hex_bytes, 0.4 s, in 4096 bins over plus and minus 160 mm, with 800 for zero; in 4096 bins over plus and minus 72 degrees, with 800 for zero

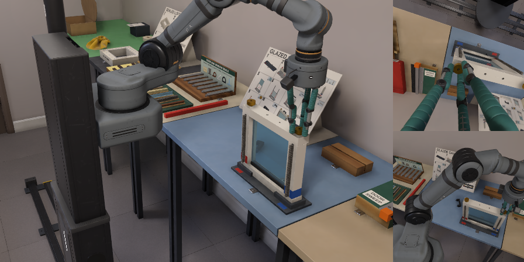R 289 508 1019, 3 100 3, -100 3 3, 25. Base. Camera 769, 1 45 89, 100 -1 0

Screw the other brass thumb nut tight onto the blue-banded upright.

7C579D8087D381D801FFF800800800
